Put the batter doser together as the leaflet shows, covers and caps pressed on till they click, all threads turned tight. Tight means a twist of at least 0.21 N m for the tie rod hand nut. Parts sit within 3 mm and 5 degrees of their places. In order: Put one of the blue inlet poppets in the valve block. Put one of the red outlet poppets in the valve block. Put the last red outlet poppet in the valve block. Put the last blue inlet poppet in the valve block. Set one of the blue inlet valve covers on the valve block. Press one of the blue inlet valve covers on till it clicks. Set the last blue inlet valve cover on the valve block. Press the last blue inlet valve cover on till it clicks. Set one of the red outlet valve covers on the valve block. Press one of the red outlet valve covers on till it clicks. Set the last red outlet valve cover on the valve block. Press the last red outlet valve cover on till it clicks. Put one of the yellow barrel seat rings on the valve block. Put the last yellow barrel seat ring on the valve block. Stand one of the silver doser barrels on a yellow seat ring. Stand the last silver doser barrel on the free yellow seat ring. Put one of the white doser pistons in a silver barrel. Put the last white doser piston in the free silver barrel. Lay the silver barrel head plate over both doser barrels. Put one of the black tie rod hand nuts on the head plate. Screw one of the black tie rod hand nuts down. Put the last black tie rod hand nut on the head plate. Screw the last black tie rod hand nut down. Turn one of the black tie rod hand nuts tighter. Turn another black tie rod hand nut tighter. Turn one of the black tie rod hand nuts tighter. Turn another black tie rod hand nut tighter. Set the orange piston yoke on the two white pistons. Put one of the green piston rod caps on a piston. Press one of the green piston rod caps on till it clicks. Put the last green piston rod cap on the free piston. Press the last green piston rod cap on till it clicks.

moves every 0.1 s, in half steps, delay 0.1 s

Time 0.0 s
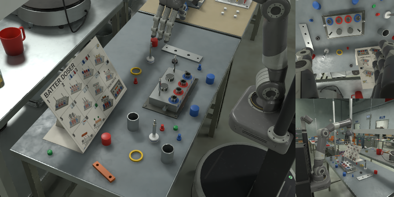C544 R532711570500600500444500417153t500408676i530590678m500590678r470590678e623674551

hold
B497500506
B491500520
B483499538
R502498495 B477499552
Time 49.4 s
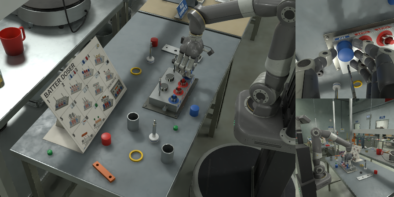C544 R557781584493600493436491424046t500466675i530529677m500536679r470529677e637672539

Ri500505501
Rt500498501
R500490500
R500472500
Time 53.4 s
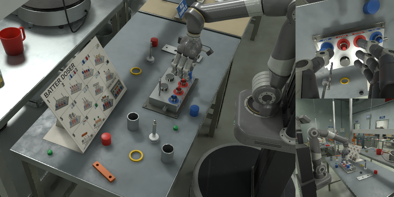C544 R554771564495600494440492420054t500461676i530537678m500538678r470537678e648672539

R524532405502484498500
R524536407502486498500
R520538415500488498500
R517538431500490498500
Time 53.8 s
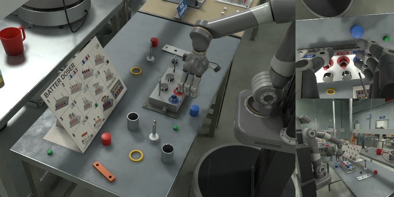C544 R560780541497600496450495413054t500461676i530537678m500538678r470537678e653673538

R510534454500492498500
R505526476498496500500
R502516492
hold
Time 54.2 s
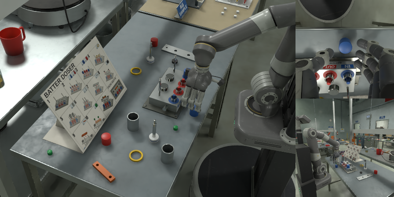C544 R561786535498600496453495412054t500461676i530537678m500538678r470537678e651673538

hold
R500514500
R502528500
R500530500
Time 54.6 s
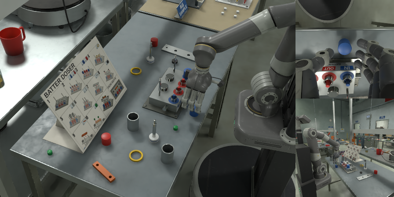C544 R561788535498600495453495412054t500461676i530537678m500538678r470537678e650672538

R500524500
R500520500
R500516500
R500510500
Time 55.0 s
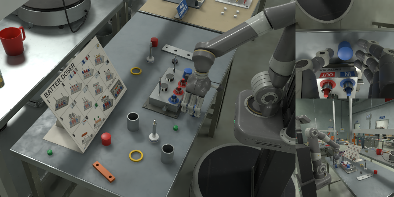C544 R561793535498600495453495412054t500461676i530537678m500538678r470537678e647672538

hold
hold
Rt500504500i500497500m500496500r500497500
Rt500511500i500489500m500488500r500489500
Rt500511500
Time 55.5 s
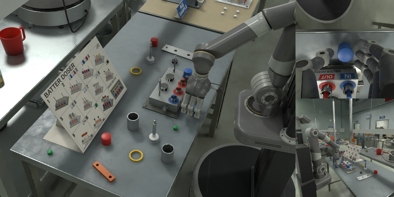C544 R561794535498600495453495412048t500464676i530534678m500534678r470535678e647672538

Rt500502500i500499500m500499500r500500501
Rt500505499i500499500m500498500r500499500
Rt500508498i500498500m500497499r500498500
Rt500511497i500494499m500494499r500494499
